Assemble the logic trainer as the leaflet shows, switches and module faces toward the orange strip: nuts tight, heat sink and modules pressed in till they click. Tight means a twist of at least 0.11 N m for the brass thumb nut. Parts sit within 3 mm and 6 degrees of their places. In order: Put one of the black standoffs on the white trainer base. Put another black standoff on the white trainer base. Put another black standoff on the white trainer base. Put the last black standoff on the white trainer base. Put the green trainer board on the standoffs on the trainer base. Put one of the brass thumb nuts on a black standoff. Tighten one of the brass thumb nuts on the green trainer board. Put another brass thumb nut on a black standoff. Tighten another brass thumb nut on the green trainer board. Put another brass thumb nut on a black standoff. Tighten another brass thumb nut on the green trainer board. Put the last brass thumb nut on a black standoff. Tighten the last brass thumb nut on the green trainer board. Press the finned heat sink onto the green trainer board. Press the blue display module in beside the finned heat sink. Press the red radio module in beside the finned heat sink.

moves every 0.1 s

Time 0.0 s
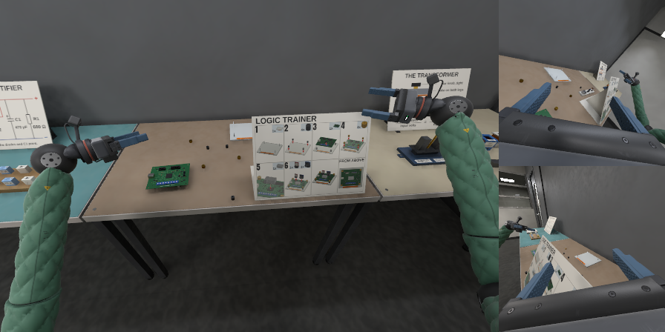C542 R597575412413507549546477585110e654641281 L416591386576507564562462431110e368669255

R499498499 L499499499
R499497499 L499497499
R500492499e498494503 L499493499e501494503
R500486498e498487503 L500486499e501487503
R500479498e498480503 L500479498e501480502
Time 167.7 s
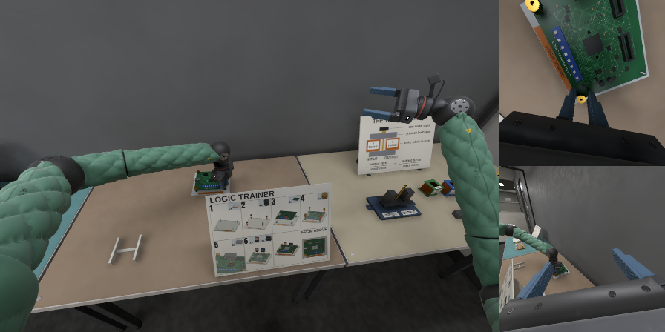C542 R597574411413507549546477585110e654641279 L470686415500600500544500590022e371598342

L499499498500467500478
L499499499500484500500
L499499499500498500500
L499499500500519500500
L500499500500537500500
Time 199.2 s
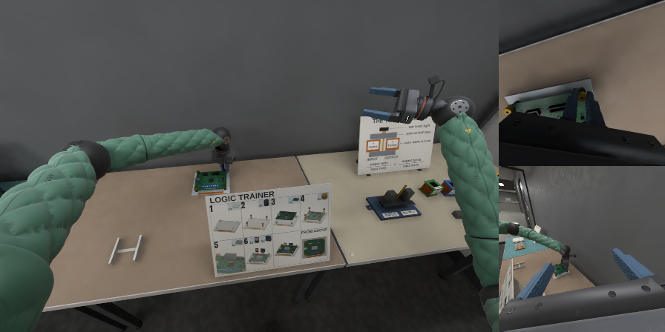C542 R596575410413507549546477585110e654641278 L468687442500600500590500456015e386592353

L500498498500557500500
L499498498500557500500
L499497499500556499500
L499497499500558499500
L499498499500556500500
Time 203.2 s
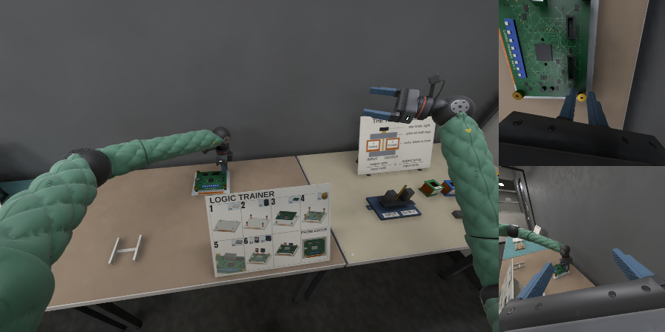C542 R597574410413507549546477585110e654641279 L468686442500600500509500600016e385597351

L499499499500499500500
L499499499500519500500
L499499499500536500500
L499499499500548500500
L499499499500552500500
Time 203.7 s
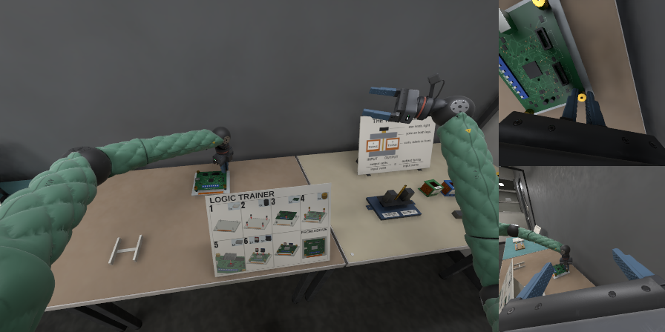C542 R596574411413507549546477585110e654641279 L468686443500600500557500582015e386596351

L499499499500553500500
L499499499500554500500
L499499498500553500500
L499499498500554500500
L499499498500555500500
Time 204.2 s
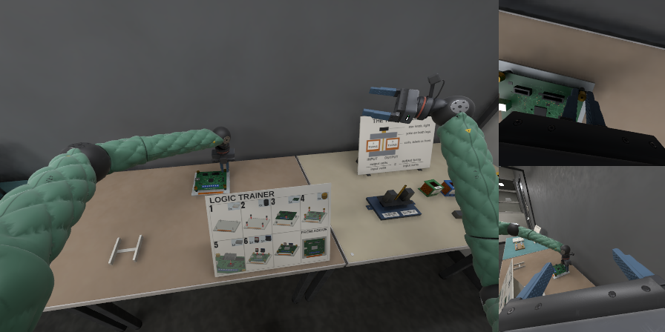C542 R596574410413507549546477585110e654641279 L468686443500600500600500501015e386594352

L499499498500554500500
L499498498500554500500
L499498498500554500500
L499498499500554499500
L499498499500554499500e510498505
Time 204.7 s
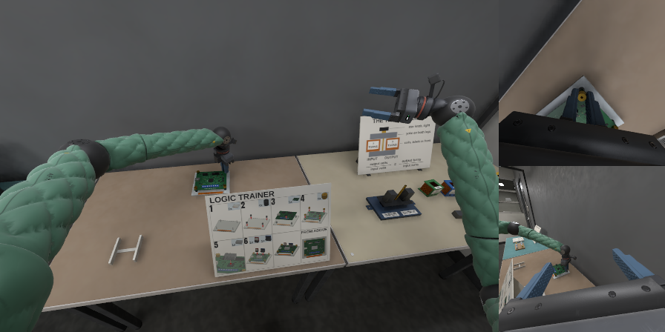C542 R596574410413507549546477585110e654641279 L468686442500600500559499419015e386591353

L499498499500554500500
L499498499501553500500
L499498499500543500500
L499498499500531500500
L499498499500517500500
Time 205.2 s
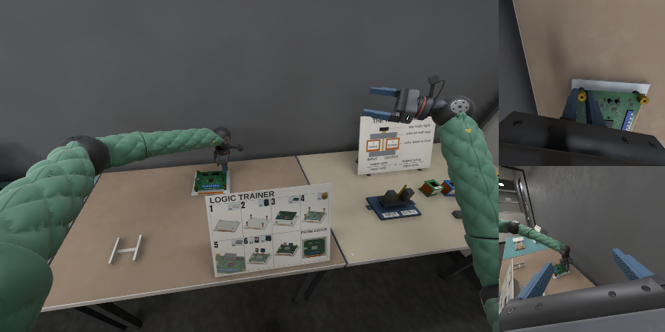C542 R596574410413507549546477585110e654641279 L468686442500600500489500401015e386589354

hold
hold
hold
L499498499500506500500
L499498499500511500500
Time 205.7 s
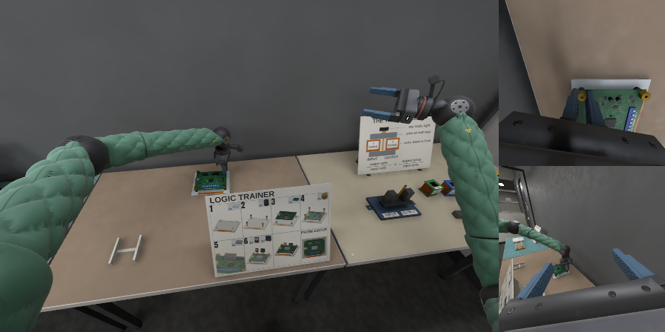C542 R596574410413507549546477585110e654641279 L468686442500600500482500402015e386589354

L499498499500509500500
hold
hold
L500499499500500500510
L500499499500500500507
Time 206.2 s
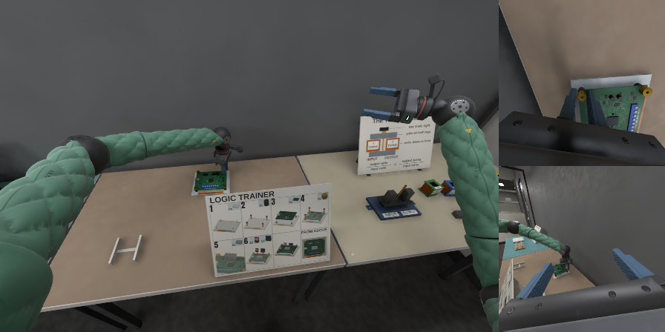C542 R596574410413507549546477585110e654641279 L468686442500600500477500403025e386589354

hold
hold
L499498499
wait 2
L499491499501501500500
L499483498501502500500
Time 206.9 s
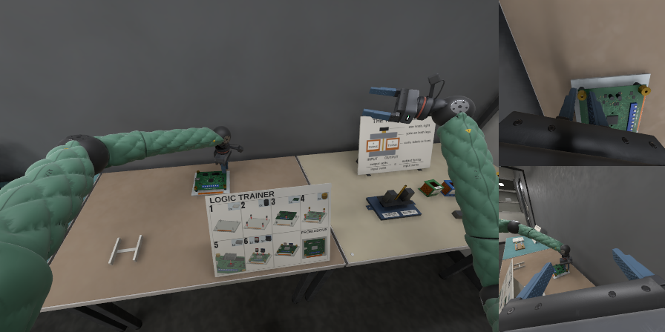C542 R596574410413507549546477585110e654641278 L468684442500600500476500403022e386588354

L500472495500508499500
L502468490500514500500
L506472478500518500500
L510484466500520500540
L512495459499520500540e494496498
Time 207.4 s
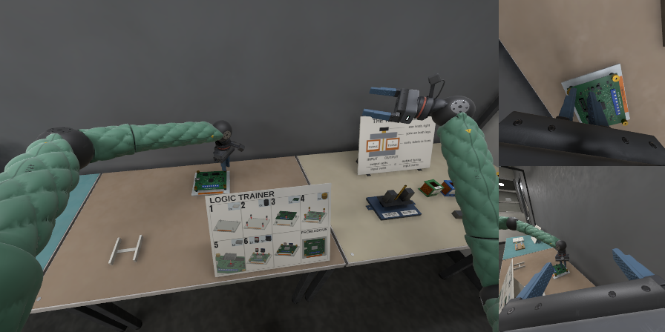C542 R597574410413507549546477585110e654641279 L471673432500600501451500413022e379582352

L513501459499520500540
L515503457499520500539
L514504457500520500500
L513504458500520500500
L513504457500521499500
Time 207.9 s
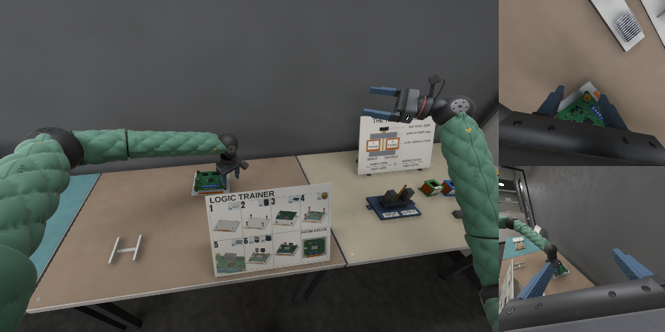C542 R597574411413507549546477585110e654641279 L479675411500600500423500436064e375581350

L514504457499521499500
L514504457499520500500
L514504458500520500500
L514504457500520500500
L513505458500519500500
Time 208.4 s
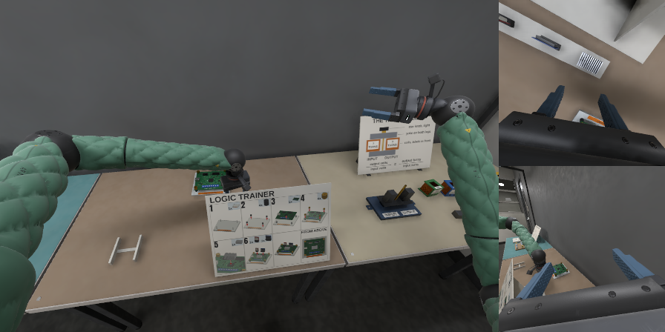C542 R597574411413507549546477585110e654641279 L487678390500600500405500468064e373582349

L512505462499518500500e508502504
L508506472499514500500
L505506483500509500500
L502505491500505500500
L500503496
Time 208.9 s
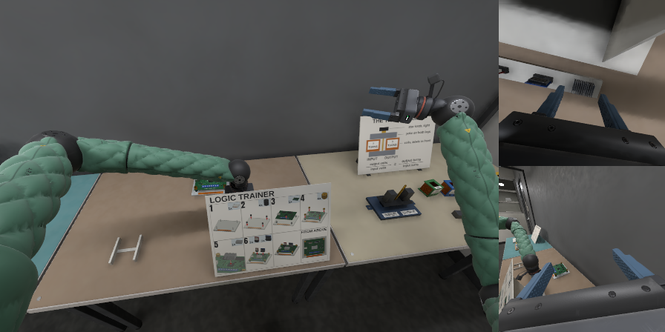C542 R596574411413507549546477585110e654641279 L490681380500600500401500486064e375583350

hold
hold
hold
L499505498
L499512498
L498516499
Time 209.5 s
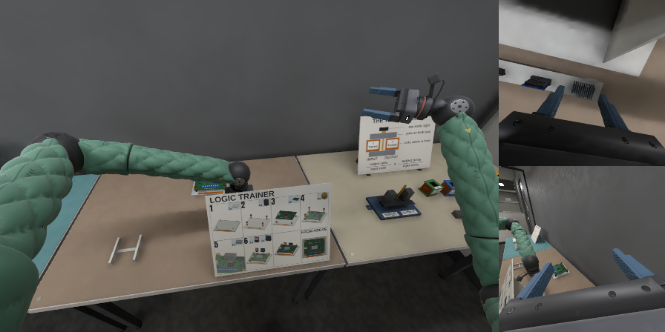C542 R596574411413507549546477585110e654641279 L490684379500600500401500486064e375584350

L498514500
L498510499
L499506499
hold
hold
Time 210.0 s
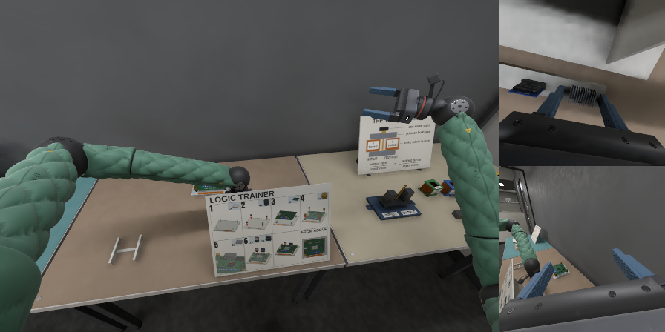C542 R596574411413507549546477585110e654641279 L490689379500600500401500486064e376587349

L499498499500501500460
L499498499500501500460
L499499499500500500460
L499499499500500500460
L499499499500500500490
L499499499500500499490
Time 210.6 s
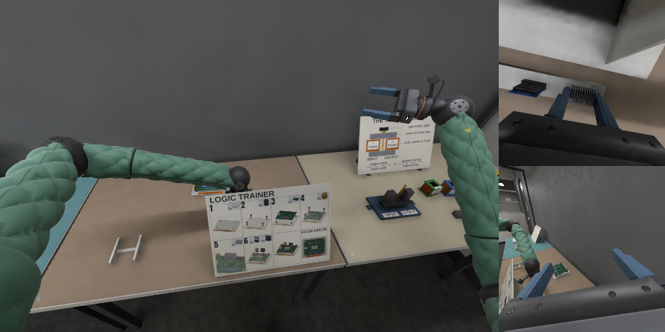C542 R596574411413507549546477585110e654641279 L490689379500600500401500487043e376587350

L499499499500500499490
hold
hold
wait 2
L500491499
L498483500
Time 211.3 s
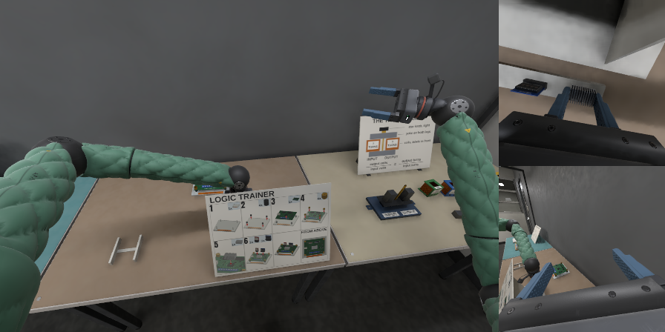C542 R596574411413507549546477585110e654641279 L490687379500600500401500487043e376587349

L491474510
L482471521
L474474534500501500500
L468482541
L466486546500501500500
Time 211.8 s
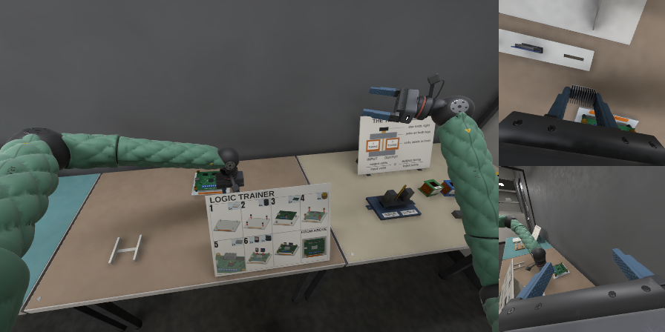C542 R596574411413507549546477585110e654641279 L479676395501600499401500488043e369579348

L465487546501501500500e495489499
L464487546
L465485545501502500500
L466486544
L466488545
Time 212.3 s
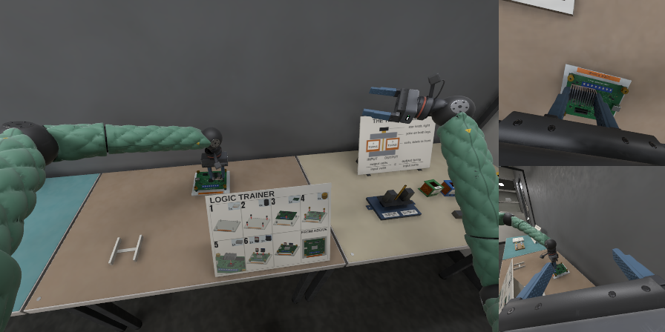C542 R597574411413507549546477585110e654641279 L461670418501600500400501490043e365574345

L469501541500501501500
L472514536
L482526521
L490528510501501500500
L498520501
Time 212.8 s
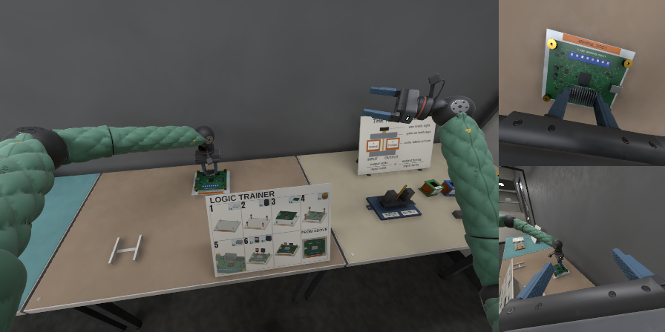C542 R597574410413507549546477585110e654641278 L452679431500600500400500492043e368578346

L499510499
L500503498
L500501498
hold
hold
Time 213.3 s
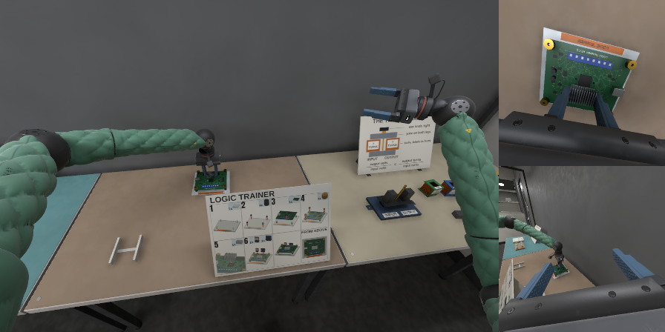C542 R597574411413507549546477585110e654641279 L452682431500600500400500492043e368580346

hold
L499498499
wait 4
L499499493
L499500486
L499500485
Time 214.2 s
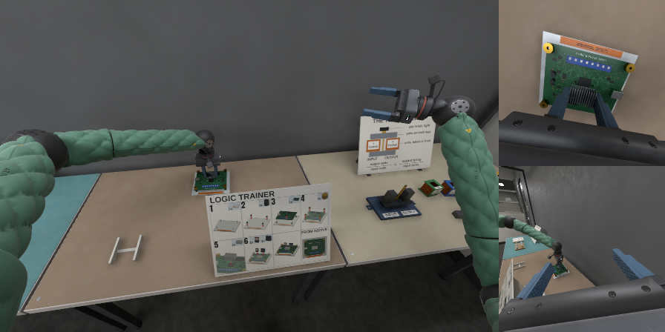C542 R597574410413507549546477585110e654641279 L452682429500600500400500492043e367579345

L499500490
L499500495
L499502498
L499502499
L499502499
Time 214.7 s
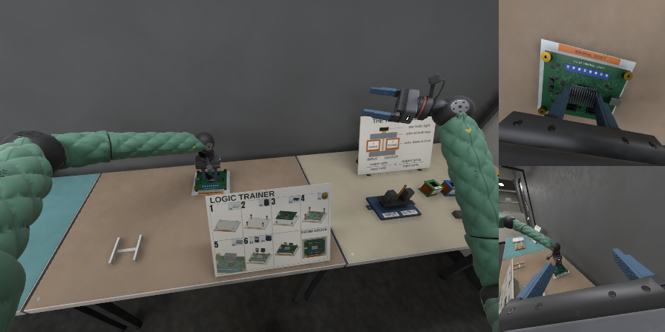C542 R597574411413507549546477585110e654641279 L452683426500600500400500492043e366580345

L499502499
L499503499e509504505
L499504499e509503505
L499504499
L499504499
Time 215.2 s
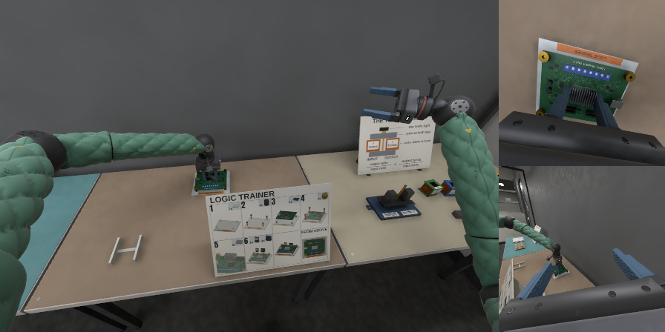C542 R597574411413507549546477585110e654641279 L452685426500600500400500492043e367580345

L499506498
L499509498
L499511498
L499511498
hold
